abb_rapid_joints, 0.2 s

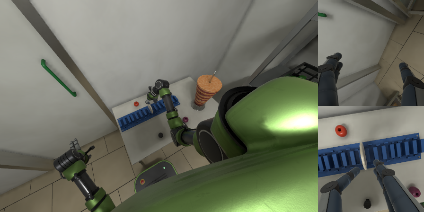R joints 10 15 97 38 -100 90, 598 -248 189, 23 -8 -97, -7 -100 6, 30, tips 0 -34 145, 12 14 157, -12 13 156. L joints 16 -13 124 0 -100 0, 478 335 182, 74 22 -64, -61 -18 -77, 126, tips 0 75 145, 12 -74 147, -12 -74 147. Torso joints 648. Base. Head -29 56. Camera 96 -34 922, 49 -27 -83, -48 -88 0
T_ROB_R: MoveAbsJ [9.9,15.1,97.0,38.4,-100.3,90.0], vmax, fine, tool0;
T_ROB_R: g_MoveTo 30.4;
T_ROB_R: Set_thumb [0.0,-34.0,145.5];
T_ROB_R: Set_index [11.5,14.1,156.6];
T_ROB_R: Set_middle [-11.5,13.0,156.1];
T_ROB_L: MoveAbsJ [16.0,-13.3,123.6,-0.2,-99.7,0.2], vmax, fine, tool0;
T_ROB_L: g_MoveTo 126.1;
T_ROB_L: Set_thumb [0.0,75.2,145.4];
T_ROB_L: Set_index [11.5,-74.1,146.5];
T_ROB_L: Set_middle [-11.5,-74.1,146.5];
Set_torso [647.5];
Set_base [0.0,0.0,0.0];
Set_head [-28.6,55.6];

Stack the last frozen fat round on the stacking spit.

T_ROB_R: MoveAbsJ [4.8,18.3,85.6,31.6,-95.5,87.5], vmax, fine, tool0;
T_ROB_R: g_MoveTo 30.2;
T_ROB_R: Set_index [11.5,13.7,156.5];
T_ROB_R: Set_middle [-11.5,13.2,156.7];
T_ROB_L: MoveAbsJ [16.0,-13.4,123.7,-0.1,-99.7,0.1], vmax, fine, tool0;
Set_base [0.0,-0.1,0.0];
